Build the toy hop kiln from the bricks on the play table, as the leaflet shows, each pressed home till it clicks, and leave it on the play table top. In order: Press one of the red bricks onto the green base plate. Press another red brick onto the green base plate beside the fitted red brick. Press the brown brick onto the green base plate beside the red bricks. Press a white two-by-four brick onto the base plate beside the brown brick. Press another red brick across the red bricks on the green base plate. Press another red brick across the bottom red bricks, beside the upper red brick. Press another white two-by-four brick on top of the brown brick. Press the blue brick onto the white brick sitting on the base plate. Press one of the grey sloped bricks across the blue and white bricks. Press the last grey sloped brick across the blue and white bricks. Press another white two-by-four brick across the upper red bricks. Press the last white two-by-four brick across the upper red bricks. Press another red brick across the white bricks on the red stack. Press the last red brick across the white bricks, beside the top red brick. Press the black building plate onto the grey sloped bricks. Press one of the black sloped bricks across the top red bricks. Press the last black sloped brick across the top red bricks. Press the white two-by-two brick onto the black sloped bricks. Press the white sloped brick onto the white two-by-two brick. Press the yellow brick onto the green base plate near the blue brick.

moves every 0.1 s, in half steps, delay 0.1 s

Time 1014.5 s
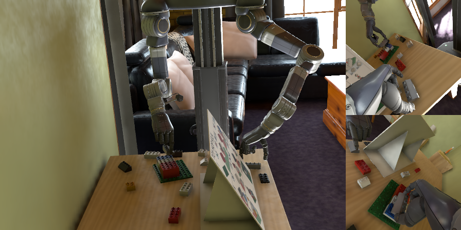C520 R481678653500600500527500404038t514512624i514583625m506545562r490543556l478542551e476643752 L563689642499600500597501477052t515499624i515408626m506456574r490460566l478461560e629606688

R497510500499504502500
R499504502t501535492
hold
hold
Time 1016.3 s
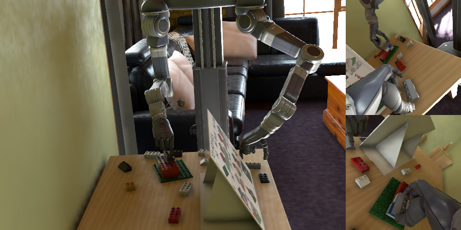C520 R482683653502600501523501403038t513512624i514584625m506545562r490543556l478542551e477643754 L563689642499600500597501477052t515499624i515408626m506456574r490460566l478461560e629606688

R500500503
R502500501
R502502501
R499506502
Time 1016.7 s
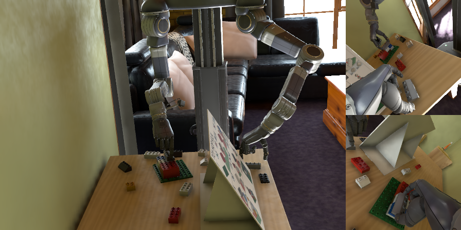C520 R482683653502600501522500403038t513512624i514583625m506545562r490543556l478542551e477643754 L563689642499600500597501477052t515499624i515408626m506456574r490460566l478461560e629606688

hold
R499506502
R499508502500500500500
hold
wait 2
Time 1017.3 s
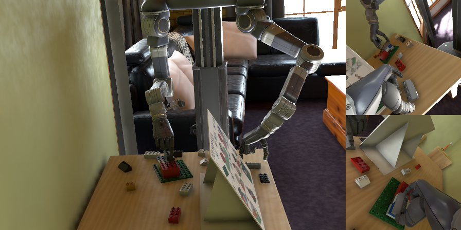C520 R482683653501600500522500403038t513511624i514583625m506545562r490543556l478542551e477643754 L563689642499600500597501477052t515499624i515408626m506456574r490460566l478461560e629606688

hold
Rt504535492
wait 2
R499512502
R499518502
R498522503
R499528504
R499532504
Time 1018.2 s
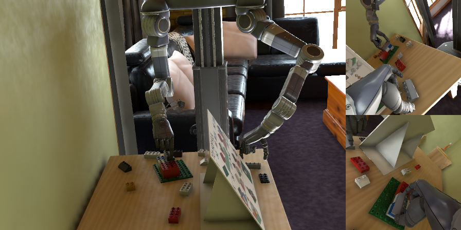C520 R482684653501600499522499403038t513511624i514582625m506545562r490543556l478542551e477643754 L563689642499600500597501477052t515499624i515408626m506456574r490460566l478461560e629606688

R499530504
R499528504
hold
hold
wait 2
